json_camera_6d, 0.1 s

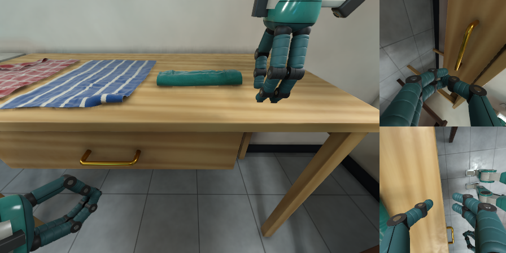R 132 -70 272, -1 79 61, -6 61 -79, 36, tips 0 -27 145, 12 26 147, -12 26 147. L -193 135 302, 50 -5 87, 0 -100 -6, 0, tips 0 4 140, 12 2 142, -12 3 141. Base. Head 0 38. Camera 972, 0 -79 -61
{"right": {"position": [0.132, -0.070, 0.272], "rotation": [0.998, 0.041, -0.044, -0.060, 0.610, -0.790], "gripper": 0.036, "thumb": [0.000, -0.027, 0.145], "index": [0.012, 0.026, 0.147], "middle": [-0.012, 0.026, 0.147]}, "left": {"position": [-0.193, 0.135, 0.302], "rotation": [-0.867, -0.032, 0.498, 0.001, -0.998, -0.062], "gripper": 0.000, "thumb": [0.000, 0.004, 0.140], "index": [0.012, 0.002, 0.142], "middle": [-0.012, 0.003, 0.141]}, "base": [0.000, 0.000, 0.000], "head": [0.001, 0.661]}

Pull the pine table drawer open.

{"right": {"position": [0.132, -0.071, 0.272], "rotation": [0.998, 0.041, -0.045, -0.060, 0.611, -0.789], "gripper": 0.037, "thumb": [0.000, -0.028, 0.146], "index": [0.012, 0.027, 0.147], "middle": [-0.012, 0.026, 0.146]}, "left": {"position": [-0.193, 0.123, 0.316], "rotation": [-0.866, -0.032, 0.498, 0.000, -0.998, -0.064], "gripper": 0.000, "thumb": [0.000, 0.010, 0.145], "index": [0.012, -0.004, 0.147], "middle": [-0.012, -0.004, 0.147]}, "base": [0.000, 0.000, 0.000], "head": [0.001, 0.661]}
